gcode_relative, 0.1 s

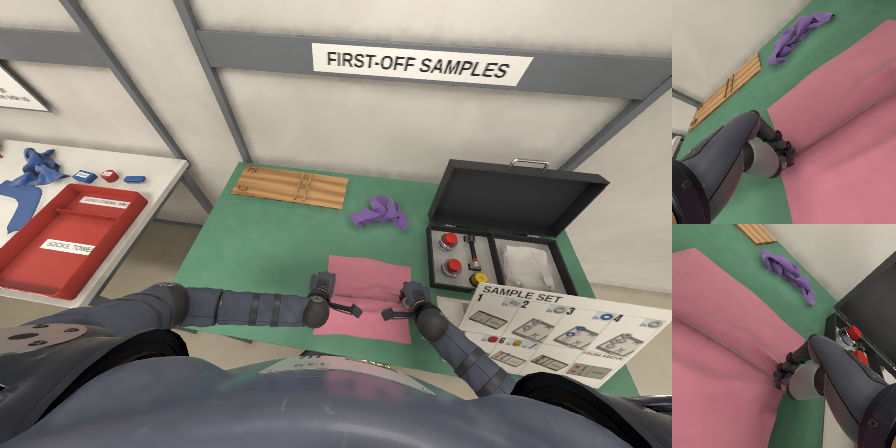R 336 -195 865, 1 1 -100, 100 -2 1, 0, tips 15 39 125, 22 48 125, 7 49 125, -10 43 56, -22 42 51. L 342 52 866, 3 -1 -100, -100 2 -3, 0, tips 14 -36 125, 23 -46 124, 6 -47 125, -10 -42 56, -22 -42 51. Base. Head 6 57. Camera 117 7 1637, 54 5 -84, 10 -100 0

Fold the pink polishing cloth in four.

T2 G91 G1 X0.0 Y0.0 Z0.0 A0.0 B0.0 C0.0 S0.6
